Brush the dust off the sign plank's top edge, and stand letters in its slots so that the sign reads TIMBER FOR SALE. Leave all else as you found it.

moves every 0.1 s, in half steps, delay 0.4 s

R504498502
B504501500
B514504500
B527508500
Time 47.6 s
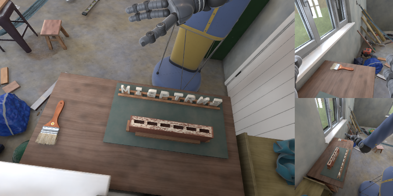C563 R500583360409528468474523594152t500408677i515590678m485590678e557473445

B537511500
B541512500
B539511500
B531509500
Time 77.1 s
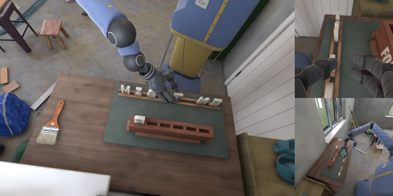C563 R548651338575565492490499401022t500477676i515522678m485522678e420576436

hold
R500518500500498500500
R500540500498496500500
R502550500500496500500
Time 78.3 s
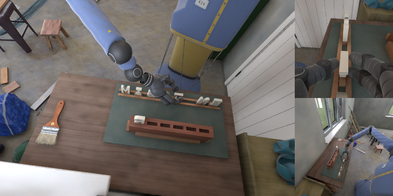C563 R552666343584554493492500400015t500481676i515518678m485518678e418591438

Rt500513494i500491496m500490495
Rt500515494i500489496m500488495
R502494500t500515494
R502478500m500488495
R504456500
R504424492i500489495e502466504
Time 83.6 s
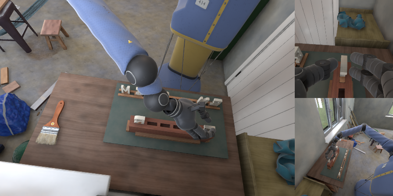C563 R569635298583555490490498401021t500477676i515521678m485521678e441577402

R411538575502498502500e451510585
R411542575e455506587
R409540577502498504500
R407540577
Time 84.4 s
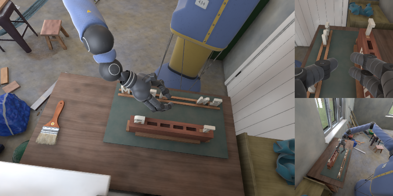C563 R531642326582557491490498401021t500477676i515521678m485521678e420575437

R433528555e487504556
R455518537
R480510518
hold
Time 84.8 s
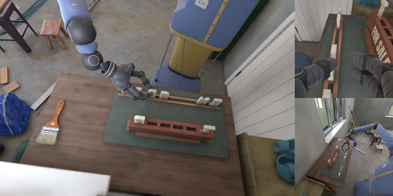C563 R512651342581558491490498401021t500477676i515521678m485521678e413576456

hold
hold
R504518502502500502500
R506538502
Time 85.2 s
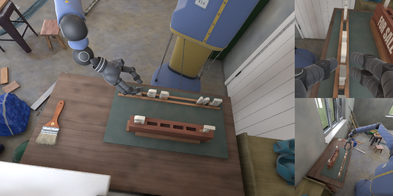C563 R503655348581558491490499400021t500477676i515521678m485521678e411577466

R506548502
R504544500t500504500i500496500m500495500
R502528500
Rt500504500i500496500m500494500
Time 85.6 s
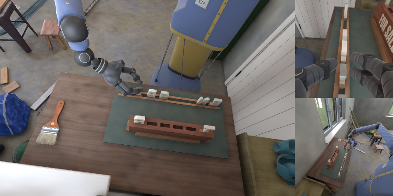C563 R503656348581558492491499400021t500477676i515521678m485521678e411578465

R504496502t500504500i500496500m500494500
Rt500504500i500496500m500494500
Rt500499500i500496500m500499499
Rt500499500i500499500
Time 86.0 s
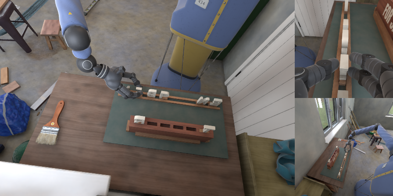C563 R503665348581558492491500400016t500480676i515519678m485518678e411582463

Rt500507497i500497498m500493497
Rt500514495i500494497m500489496
Rt500518493i500490496m500486495
R502494502
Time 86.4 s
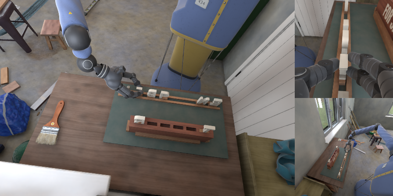C563 R504665348581559492491500400012t500481677i515515678m485515679e411582463

R502478500t500515494i500489496e500488502
R502454498m500486495e502480504
R504422492e502470506
R508400484e506466498
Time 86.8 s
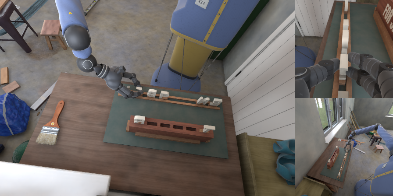C563 R504665348581559492491500400009t500484676i515515677m485515678e411582463

R526394466e510462478
R551408449500500500500e515474452
R575442433e517486430
R589470427e523496414
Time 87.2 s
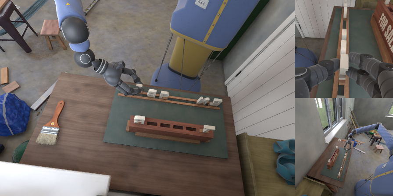C563 R504657348581559492490500400008t500484676i515515677m485514678e411578464

R597488425498502498500e527506410
R599492425e529510410
R599492425498504500500e535510408
R601494425e539510407
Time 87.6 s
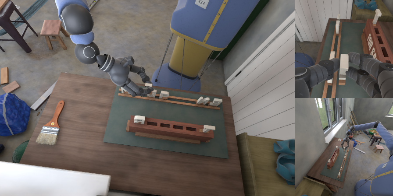C563 R515638336580559492491500400008t500484676i515515677m485514678e414571455

R599494423e543512407
R597496423e545514409
R593502425e549514411
R585508431e547514421
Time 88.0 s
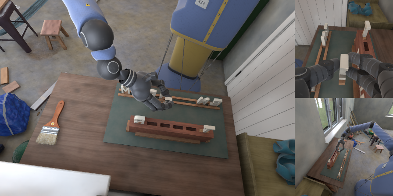C563 R535636320580559491490500401008t500484676i515515677m485514678e421571435

R561518451498502500500e535516444
R534524474e516522470
R514516490e504520488
Re498512498
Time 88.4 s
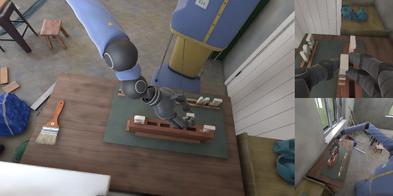C563 R553636306580559491490500401008t500484676i515515677m485514678e433572414

R502500500498502500500
hold
hold
hold
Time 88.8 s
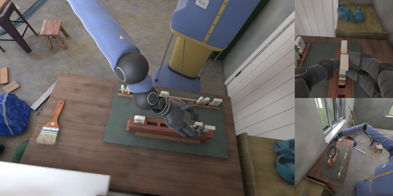C563 R561640298580559490489499401008t500484676i515515677m485514678e438574406

R500500502498500502500
R496500504496498504500
R498504504
R502508502
R502510500
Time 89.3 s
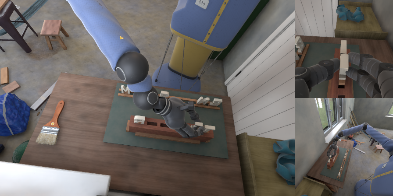C563 R561640298580559490488498401008t500484676i515515677m485514678e438575406

R502508500
R502510502e502502498
R504510502
R504508500
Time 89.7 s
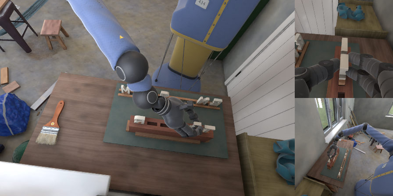C563 R561641299580560489489496401008t500484676i515515677m485514678e438575406

R502508500
R502506502
R502502502
hold
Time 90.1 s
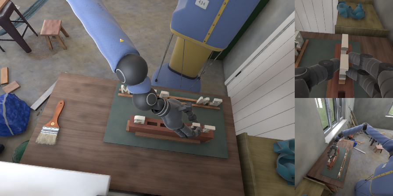C563 R560644299579560489489497401008t500484676i515515677m485514678e438575406

hold
Rt500511496i500492497m500490497
Rt500504499i500497499m500497499
Rt500499500i500501500m500501500
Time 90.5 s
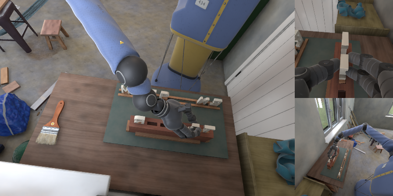C563 R560645299580560489489496401008t500484676i515515677m485514678e438576406

Rt500498500i500502500m500502500
Rt500497500i500503500m500503500
Rt500496500i500504500m500504500
Rt500495499i500505500m500505499
Rt500497500i500503500
hold
Rm500501500
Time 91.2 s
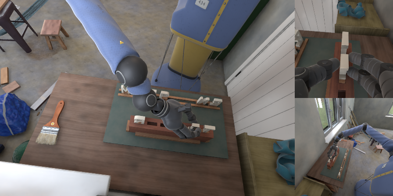C563 R560646299580560489489496401014t500481677i515518678m485517679e438576406

R502494500
R496478502
R486456504
R468426508e486464528
R450414517e479456542
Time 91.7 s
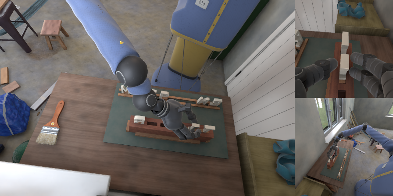C563 R560646299580560489489496401022t500477677i515521678m485521678e438576406

R427444539e465470562
R413490561e455494575
R405522571502498500500e449510583
R405536575e453514583
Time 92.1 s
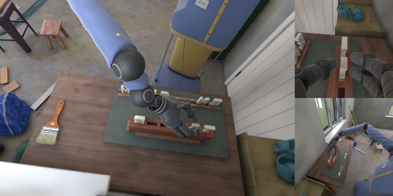C563 R557637299580560489489496401022t500477677i515521678m485522678e436572409

R407542577504498500500e457514583
R409540575e461512583
R409540575
R407538575502498502500
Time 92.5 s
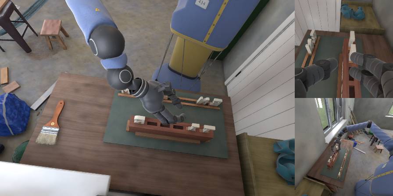C563 R539632310579560489489496401022t500477677i515521678m485522678e427568425

R407540577e475508578
R407540575504498502500e479506572
R409538575e483504570
R415536569e487500564
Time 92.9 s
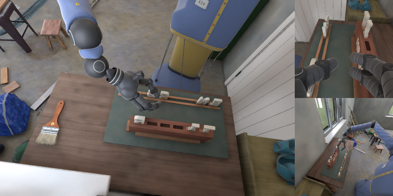C563 R521640324580559490489497401022t500477677i515521678m485522678e418571444

R433528555502498502500e491502546
R455518537e498502524
R480510518
hold
